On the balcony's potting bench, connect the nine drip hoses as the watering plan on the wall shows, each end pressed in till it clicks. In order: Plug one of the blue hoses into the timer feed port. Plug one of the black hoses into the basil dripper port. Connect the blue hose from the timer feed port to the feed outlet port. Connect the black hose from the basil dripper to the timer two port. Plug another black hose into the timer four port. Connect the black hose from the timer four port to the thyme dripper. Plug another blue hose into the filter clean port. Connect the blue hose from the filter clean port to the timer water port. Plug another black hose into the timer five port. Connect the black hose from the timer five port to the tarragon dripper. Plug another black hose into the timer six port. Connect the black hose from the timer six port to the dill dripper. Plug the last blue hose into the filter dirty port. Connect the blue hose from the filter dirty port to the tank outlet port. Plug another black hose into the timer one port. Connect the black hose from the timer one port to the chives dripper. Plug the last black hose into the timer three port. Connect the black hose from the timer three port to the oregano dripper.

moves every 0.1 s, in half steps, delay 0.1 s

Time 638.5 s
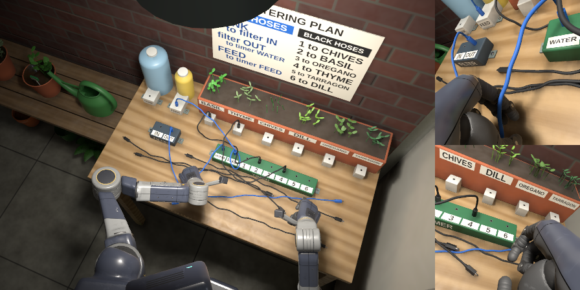C564 R562832342478597514554500584011t517529606i518565608m506543574r490540566l478539559e572844267 L474865383500600500534500406015t515469624i524442626m506438625r490460566l478461560e406801358

Lt500495500i500503499m500505500
Lt500495500m500505500
Lt500498499i500501499m500501499
Lt500496499i499502500m500502499r500500498l501500498
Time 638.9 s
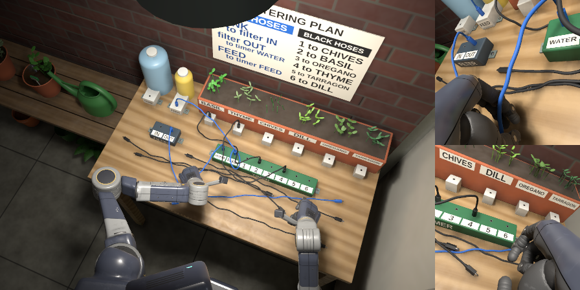C564 R562832342478597514554500584011t517529606i518565608m506543574r490540566l478539559e572844267 L474865383500600500534500406005t515464625i524445625m506443626r490460566l478461560e406801358

Lt500498499i499500500r500499500l501500500
Lt500496500i500501500m500503500r500500498l500500498
Lt500497500m500502500r500500498l500500498
Lr500500497
Lt500502500i500499500m500499500r500500502l500500502
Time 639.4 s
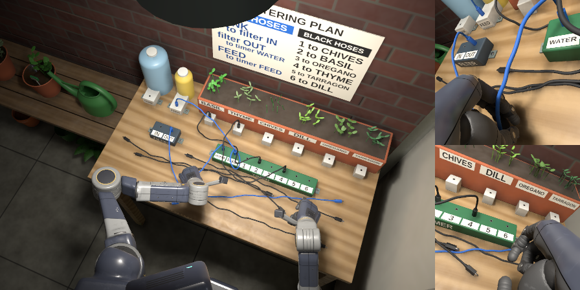C564 R562832342478597514554500584011t517529606i518565608m506543574r490540566l478539559e572844267 L474865383500600500534500406000t515459624i523446625m506446625r490460563l479461557e406801358

Lt500502501m500499501r500500502l500500502
hold
Lr500500501
L498494498
L498468502500500498500
L499438506501500494500e486468502
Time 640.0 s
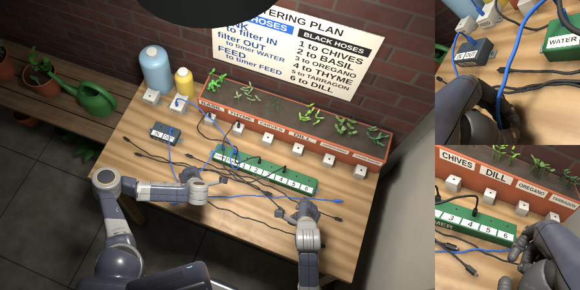C564 R562832342478597514554500584011t517529606i518565608m506543574r490540566l478539559e572844267 L474864383500600500534500406002t515461625i523445625m506444626r490460566l479461559e405800358

L499420508501500492500e484458502
L500410512501500494500
L503410519501504496500
R500500498 L508412528503506496500e498460502
